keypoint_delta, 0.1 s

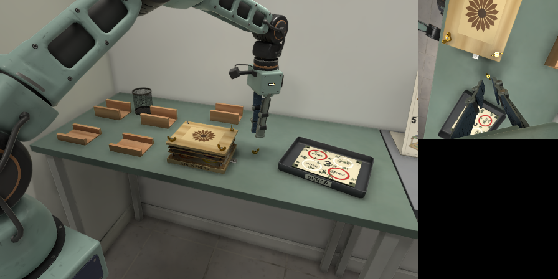R 150 388 730, 0 100 -1, -25 0 97, 23. Base. Camera 478, 1 51 86, 100 -1 0

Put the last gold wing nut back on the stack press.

R500520499506500504494500500 B500500500
